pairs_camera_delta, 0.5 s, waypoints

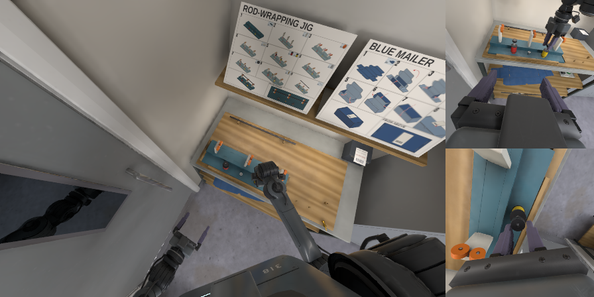R 183 166 845, 0 37 93, 7 93 -36, 30. L -111 320 687, 47 -57 68, 86 48 -18, 94. Base. Camera 957, 0 -36 -93

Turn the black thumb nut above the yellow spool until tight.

R: position x=+26 y=-5 z=+2 rotation rx=+0.0 ry=-0.1 rz=+0.1 | L: position x=+1 y=+1 z=+0 | base forward=+0 left=+0 turn_left=+0.0
